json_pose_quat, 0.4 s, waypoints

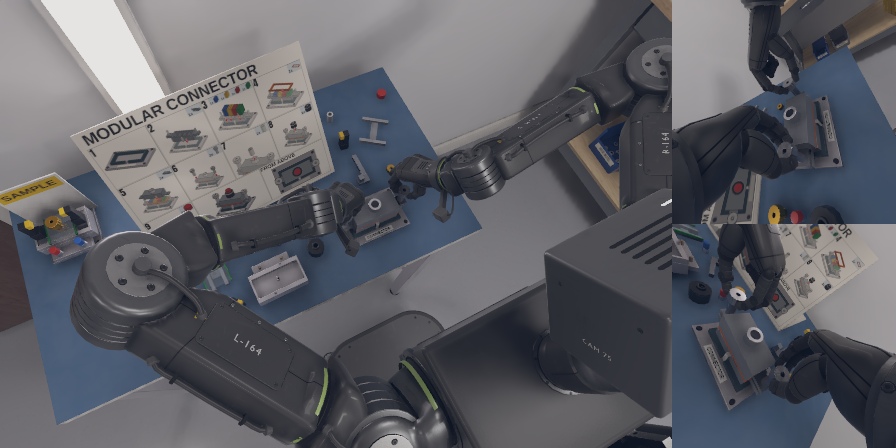R 402 -70 941, -1 0 -100, 90 44 -1, 17, tips 13 25 104, 20 54 105, 5 55 105, -8 35 47, -18 35 43. L 402 61 940, -1 1 -100, -46 89 2, 17, tips 12 -26 104, 19 -54 105, 5 -56 105, -9 -35 48, -18 -35 43. Base. Camera 151 245 1711, 30 -19 -94, -44 -90 4
{"right": {"position": [0.402, -0.070, 0.941], "rotation": [0.003, -0.530, -0.848, 0.002], "gripper": 0.017, "thumb": [0.013, 0.025, 0.104], "index": [0.020, 0.054, 0.105], "middle": [0.005, 0.055, 0.105], "ring": [-0.008, 0.035, 0.047], "little": [-0.018, 0.035, 0.043]}, "left": {"position": [0.402, 0.061, 0.940], "rotation": [0.003, 0.236, -0.972, -0.008], "gripper": 0.017, "thumb": [0.012, -0.026, 0.104], "index": [0.019, -0.054, 0.105], "middle": [0.005, -0.056, 0.105], "ring": [-0.009, -0.035, 0.048], "little": [-0.018, -0.035, 0.043]}, "base": [0.000, 0.000, 0.000]}

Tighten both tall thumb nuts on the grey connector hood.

{"right": {"position": [0.402, -0.072, 0.941], "rotation": [0.001, -0.660, -0.751, 0.001], "gripper": 0.002, "thumb": [0.015, 0.041, 0.099], "index": [0.019, 0.047, 0.103], "middle": [0.005, 0.045, 0.101], "ring": [-0.009, 0.035, 0.047], "little": [-0.017, 0.034, 0.044]}, "left": {"position": [0.406, 0.060, 0.941], "rotation": [-0.001, 0.090, -0.996, -0.001], "gripper": 0.002, "thumb": [0.012, -0.040, 0.099], "index": [0.018, -0.048, 0.103], "middle": [0.005, -0.047, 0.101], "ring": [-0.009, -0.036, 0.047]}}
